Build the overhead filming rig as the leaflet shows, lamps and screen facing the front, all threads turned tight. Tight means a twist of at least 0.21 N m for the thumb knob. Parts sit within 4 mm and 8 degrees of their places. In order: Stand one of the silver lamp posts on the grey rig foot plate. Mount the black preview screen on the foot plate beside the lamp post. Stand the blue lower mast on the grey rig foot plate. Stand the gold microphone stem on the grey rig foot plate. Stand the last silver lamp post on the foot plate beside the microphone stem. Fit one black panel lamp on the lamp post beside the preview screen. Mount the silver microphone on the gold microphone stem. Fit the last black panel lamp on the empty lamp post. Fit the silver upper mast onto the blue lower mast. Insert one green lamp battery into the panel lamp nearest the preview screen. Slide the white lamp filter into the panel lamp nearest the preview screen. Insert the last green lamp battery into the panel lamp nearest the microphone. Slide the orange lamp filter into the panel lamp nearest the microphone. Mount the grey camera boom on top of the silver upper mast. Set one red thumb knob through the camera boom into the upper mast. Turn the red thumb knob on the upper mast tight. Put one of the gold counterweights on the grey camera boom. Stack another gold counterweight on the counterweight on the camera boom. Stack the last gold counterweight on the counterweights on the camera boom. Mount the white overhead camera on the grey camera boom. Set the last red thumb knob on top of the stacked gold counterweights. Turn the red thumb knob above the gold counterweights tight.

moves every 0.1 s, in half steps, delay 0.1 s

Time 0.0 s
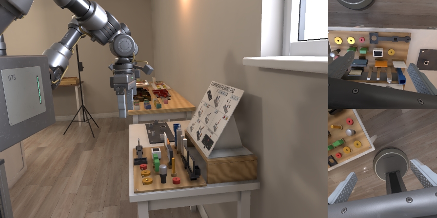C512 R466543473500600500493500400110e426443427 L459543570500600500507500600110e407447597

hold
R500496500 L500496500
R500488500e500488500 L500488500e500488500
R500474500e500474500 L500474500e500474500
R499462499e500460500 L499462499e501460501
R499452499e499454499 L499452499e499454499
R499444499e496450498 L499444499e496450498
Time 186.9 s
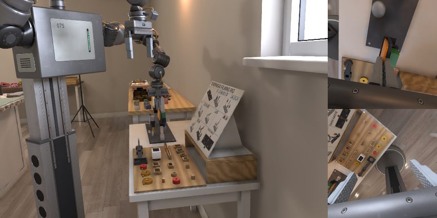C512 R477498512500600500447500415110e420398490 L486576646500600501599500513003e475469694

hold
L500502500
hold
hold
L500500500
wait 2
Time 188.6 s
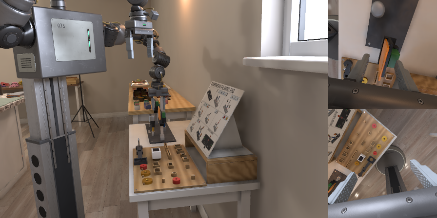C512 R477498512500600500447500415110e420398490 L487577647500600501599500514053e475469694

L499482499
L499458499
L512444483
L532448458
L550474431
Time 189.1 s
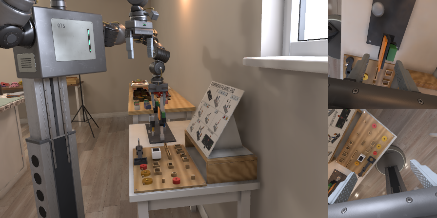C512 R477498512500600500447500415110e420398490 L489568643500600500599500514053e475468694

L556506411
L538538403
L510554403
L477562409
L455562415
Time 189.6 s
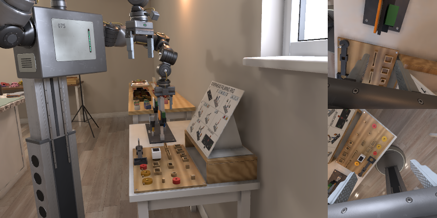C512 R478498512500600500447500415110e420398490 L495576621500600501599500514053e495482676

L441566424e552568415
L438568429
L437570433
L432572437
L429572443
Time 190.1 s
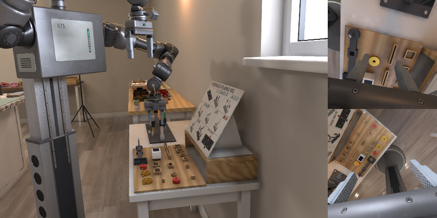C512 R477498512500600500447500415110e420398490 L480592604500600501599500514053e504500655

L428574447
L428572450
L432568452
L443558460
L458544471
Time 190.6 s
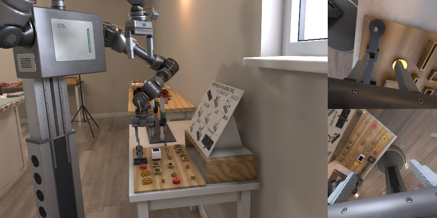C512 R477498512500600500447500415110e420398490 L464609592500600501599500513053e501520638

L475528482
hold
L497502500
hold
hold
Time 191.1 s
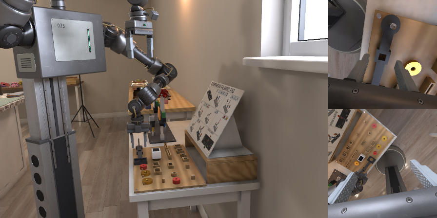C512 R477498512500600500447500415110e420398490 L461613590500600501599500513053e499524635

hold
L500502500
L500518500e497504506
L500536497e491510508
L500544497499500501500e487514510
L499538499e487512510
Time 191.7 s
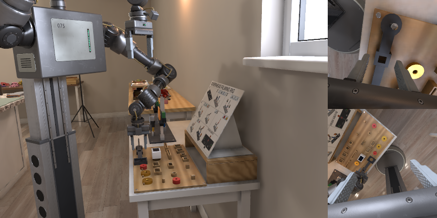C512 R477498512500600500447500415110e420398490 L461619589500600500599500513053e498526636

L499524501
hold
hold
hold
L500500500499500499460
L500500500500500500460
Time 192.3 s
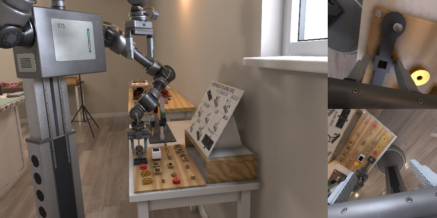C512 R477498512500600500447500415110e420398490 L461622589500600500599500513053e497526637

L500500500500500500460
L500500500500500500460
L500500500500500500467
hold
L500496500
L500476500
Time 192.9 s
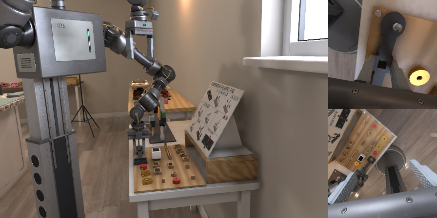C512 R477498512500600500447500415110e420398490 L461622590499600500599501513032e497526637

L500458500
L501462499
L500482497
L499496499
hold
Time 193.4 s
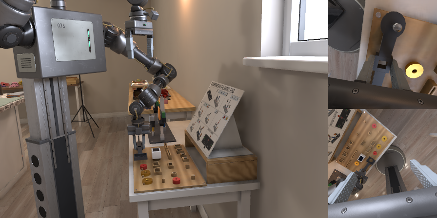C512 R477498512500600500447500415110e420398490 L461616590499600500599501513032e499524636

hold
L504472504
L515446510500504500500
L535424522499514499500
L553418535501524499500
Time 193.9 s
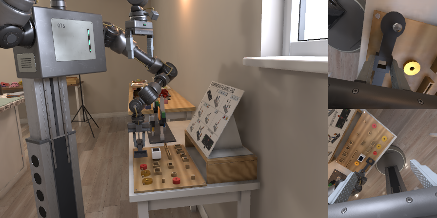C512 R477498512500600500447500415110e420398490 L463609591499600500599501512032e502519638

L567420547500532500500
L578426553500534500500
L582432557500536500500
L582438557500538500500
L581440561500540500500
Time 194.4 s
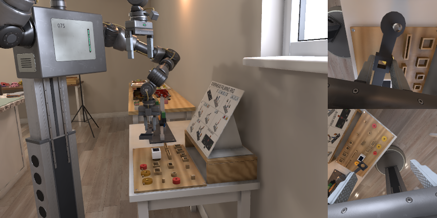C512 R477498512500600500447500415110e420398490 L480591603499600500599500484032e504498657

L575444564500540497500
L566444570500540497500
L558446575500540500500
L547446585500542500500
L535448589500542500500
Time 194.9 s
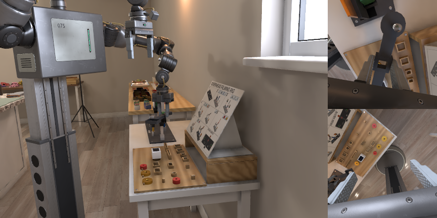C512 R477498512500600500447500415110e420398490 L497577620499600500588500452032e494481677

L522452592500540497500
L512454596501540499500
L499456598500540500500
L490458600500542500500
L480462604500542500500e402452560
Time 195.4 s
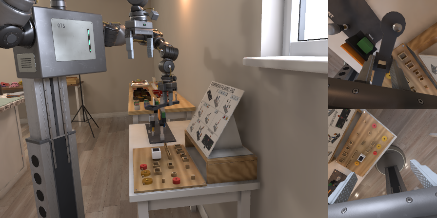C512 R477498512500600500447500415110e420398490 L500566643500600500566500425032e476467693

L476464606500540500500
L473466605500540500500
L473466611501540499500
L473468614501538499500
L476472614500536500500
